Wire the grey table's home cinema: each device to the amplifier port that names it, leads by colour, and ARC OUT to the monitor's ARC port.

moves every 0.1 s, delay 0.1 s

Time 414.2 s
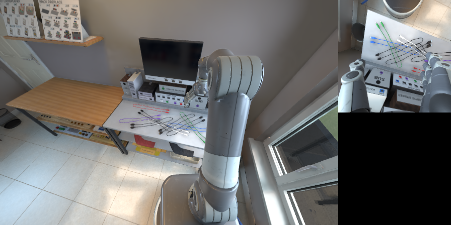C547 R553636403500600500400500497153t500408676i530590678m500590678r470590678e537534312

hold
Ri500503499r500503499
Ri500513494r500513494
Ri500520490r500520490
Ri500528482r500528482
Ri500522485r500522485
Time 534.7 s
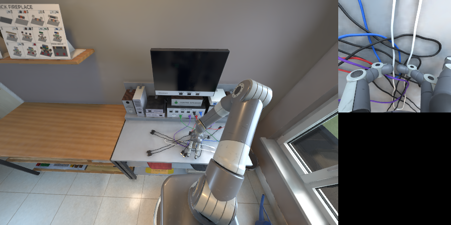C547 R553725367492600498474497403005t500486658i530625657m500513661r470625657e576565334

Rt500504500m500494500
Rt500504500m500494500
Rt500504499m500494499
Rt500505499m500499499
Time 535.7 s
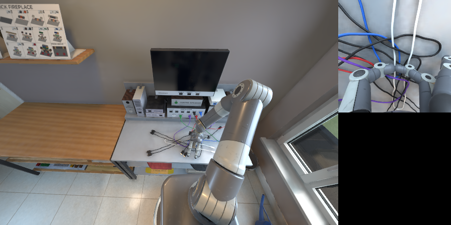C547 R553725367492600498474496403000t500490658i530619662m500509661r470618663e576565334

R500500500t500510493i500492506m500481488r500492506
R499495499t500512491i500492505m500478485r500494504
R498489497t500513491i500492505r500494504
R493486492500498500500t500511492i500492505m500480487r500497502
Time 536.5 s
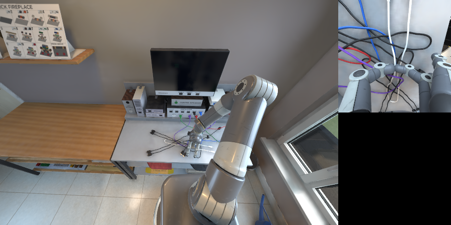C547 R547717362493600498479497402000t500490658i530600674m500509661r470605672e572556329

R480494485499496500500i500498500r500495503
R480496486500496500500i500498501m500478485r500495503
R479497485500496500500t500513491i500497501r500496502
R478498486500497501500i500497501
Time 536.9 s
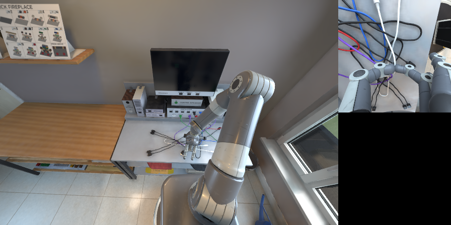C547 R539714355493600498486497401000t500490658i530598675m500509661r470600675e564552329

R478499488499497501500
R477501490r500499500
R476503492500499500500r500498500
R475504494r500498501
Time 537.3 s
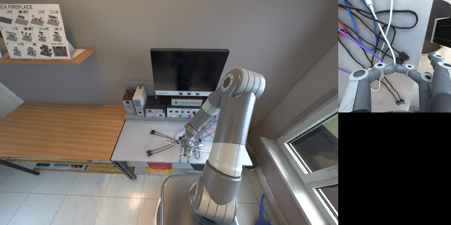C547 R528714350492600497489496401000t500490658i530595676m500509661r470598675e554551331

R476504495500501500500r500497501
R476505496500502500500r500498501
R476506497
R478506499500501500500
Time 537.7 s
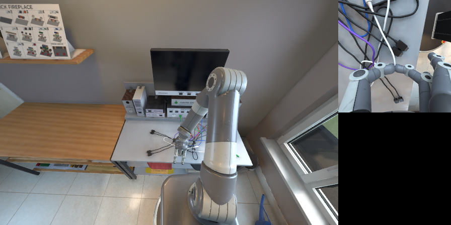C547 R518716348492600497488496401000t500490658i530595676m500509661r470595676e542553334

R483505499500502500500
R490502499
hold
hold
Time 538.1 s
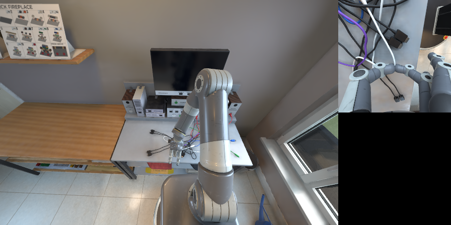C547 R512718348493600497486496401000t500490658i530595676m500509661r470594676e537553335

hold
hold
R492495502500503500500
R484491505500506500500
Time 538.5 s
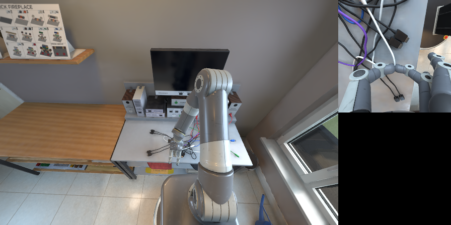C547 R511718348492600497485496401000t500490658i530595676m500509661r470594676e537553335

R480489506500507500500e491493494
R479488507500508500500
R479487508500508500500
R479488508500507500500
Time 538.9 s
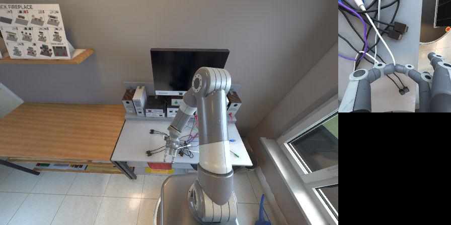C547 R503713351492600499474497404000t500490658i530595676m500509661r470594676e534550332

R479489509500507500500
R478490510500506500500
R479490510500505500500
R480490510500505500500
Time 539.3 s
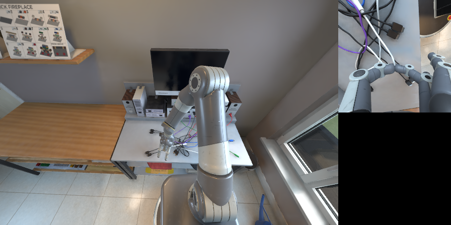C547 R493708356492600499464497407000t500490658i530595676m500509661r470594676e530549330

R482491509500505500500
R485493507500504500500
R491496504500502501500
R497499501
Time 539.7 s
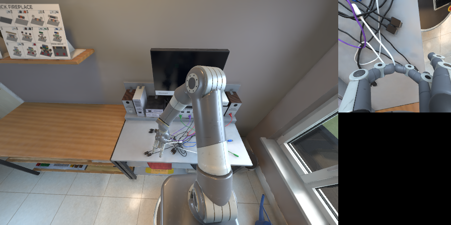C547 R486704359492600500458497409000t500490658i530595676m500509661r470594676e528549330

hold
R500500500
hold
hold
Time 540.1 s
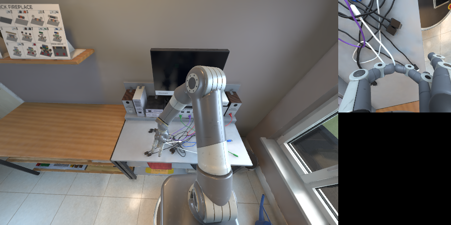C547 R486704359492600500458496409000t500490658i530595676m500509661r470594676e529549330

hold
hold
R500508498500499500500
R500516496
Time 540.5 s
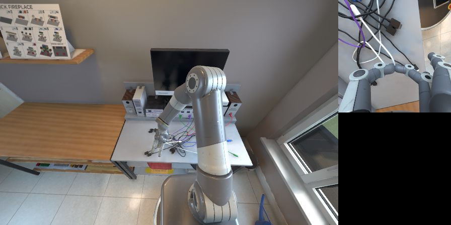C547 R486706359492600500459496409000t500490658i530595676m500509661r470594676e528550331

R500522495500498500500
R500524494500497500500
R500524493500497500500
R499523494501497500500
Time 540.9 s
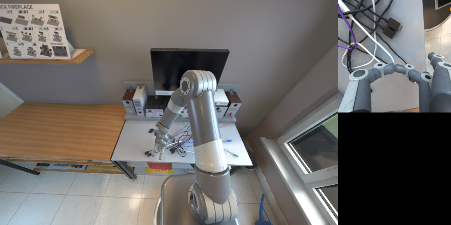C547 R486717356492600499462496407000t500490658i530595676m500509661r470594676e523556336

R500519495501498499500
R500514496500499499500t500512491
R500507498500499500500t500507494i500508496m500485489r500508496
Rt500497498i500520489m500499496r500517491
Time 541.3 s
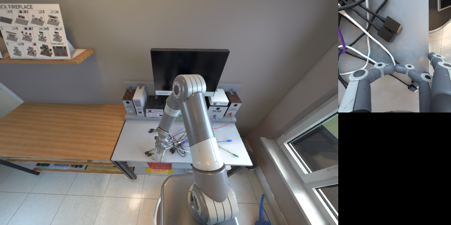C547 R485723355492600499464496407000t500490658i530596676m500509661r470595676e518560338

Rt500490500i500522487m500509499r500527482
R500500500t500489500i500520486m500512499r500523484
Rt500489501i500514489
Rt500491500m500505501
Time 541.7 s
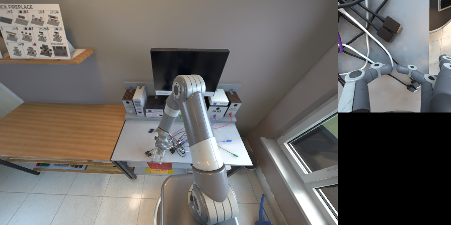C547 R485723355492600499464496407016t500480658i530620661m500518660r470622659e518560338

Rt500497500r500503498
Rt500501500
hold
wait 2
R500498500500501500500
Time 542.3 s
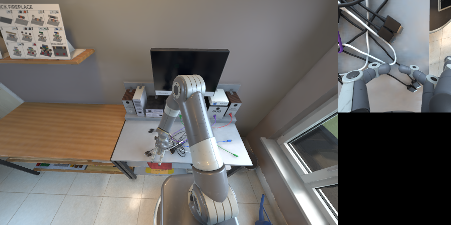C547 R485723355492600499464496407019t500478658i530624657m500520660r470625657e518560338

R502489501500503500500
R505479501500506500500
R508473502500510500500
R510472502500515500500
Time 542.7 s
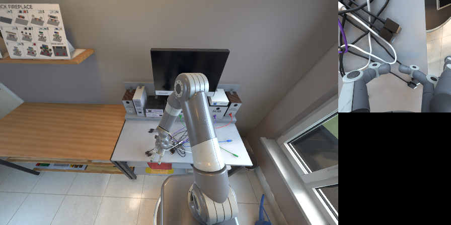C547 R487716355492600500458497409018t500478658i530624657m500520660r470625657e522554334

R512477504500523500500
R515483504499529500500
R517487505499533500500
R517488505500534500500
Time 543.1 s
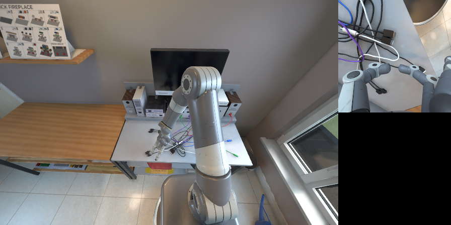C547 R493707357493600503427496432018t500478658i530624657m500520660r470625657e525546327

R516487505500534500500
R516487505500533500500
R517488504500533500500
R517489505500533499500
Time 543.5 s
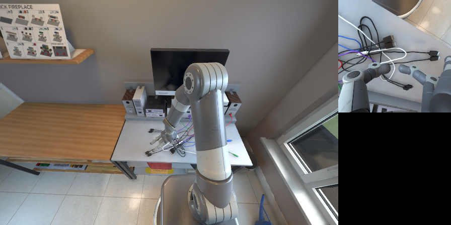C547 R500701359495600506403496478018t500478658i530624657m500520660r470625657e525541321

R518492506500534499500
R518496506500534500500
R519499506500533500500e491499495
R520500506500533500500e489501497
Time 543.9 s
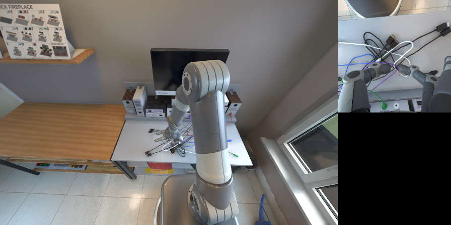C547 R508698362498600508405496531018t500478658i530624657m500520660r470625657e522539317

R519500506500533499500e491501499
R520500506500533499500e492502501
R520501506500533500500e492503501
R519501506500533500500
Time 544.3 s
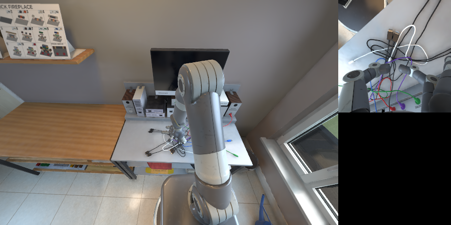C547 R517698364503600507433496574018t500478658i530624657m500520660r470625657e519540318

R517500505500528500500
R513501504500522500500
R509504503500514499500
R504507502500507499500
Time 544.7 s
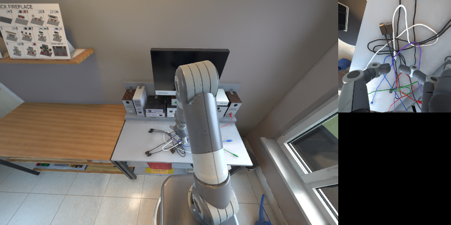C547 R524699366505600506467496594018t500478658i530624657m500520660r470625657e516542319

R501505500
hold
hold
hold
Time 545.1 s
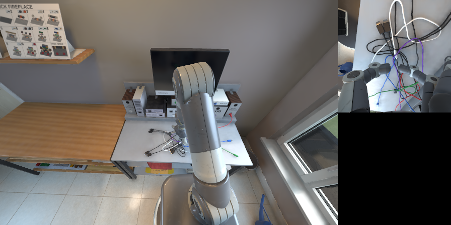C547 R525700366506600505471497596018t500478658i530624657m500520660r470625657e516542320

hold
R499502499501494500500t500501500m500498499r500499501
R498504498502487500500t500503498i500496504m500494497r500497502
R498506496503480500500t500501500i500500501m500497499r500499500
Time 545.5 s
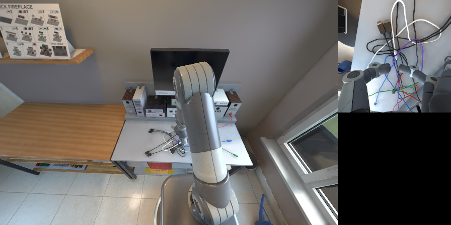C547 R524701366505600507462495592016t500479658i530624657m500518659r470624658e517542320

R497507495504474500500t500504498i500495504m500494497r500497502
R497508494505471500500t500500501i500502498m500502502r500502498
R496508494505470500500
R496509494505469500500i500503497
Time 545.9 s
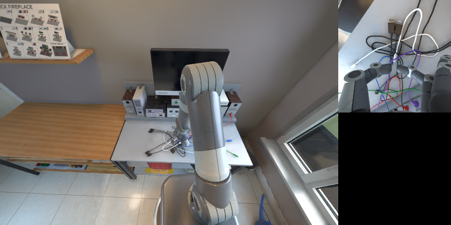C547 R523705364501599515426490567013t500481657i530620661m500516660r470623658e524542322

R497509494505469500500i500505496
R497509494505469501500i500505496m500501500
R496509495505470501500i500505496
R497509494505472500500
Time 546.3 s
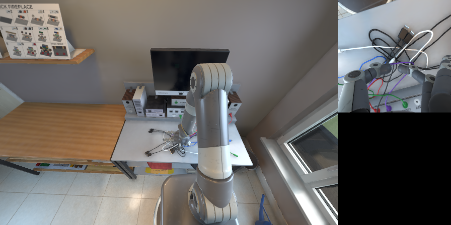C547 R521709361492597521404487524015t500480658i530624658m500518660r470624657e532545326

R497508495505474500500
R498511496503481500500
R499516498502488500500
R499519500501494501500i500502498
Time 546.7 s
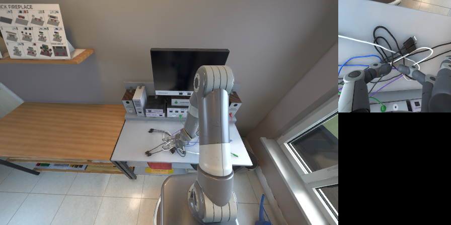C547 R519714360485596523401486493015t500480658i530623659m500518660r470624657e534550332

R500519500
R501515500500500500500
R500511499
R500506499
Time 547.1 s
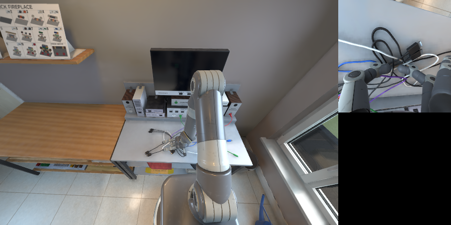C547 R520721360484596523401486491015t500480658i530623659m500518660r470624657e533556337

Rt500504500i500502498m500496500
Rt500505500m500495500
Rt500505500m500495500
Rt500504500m500495500
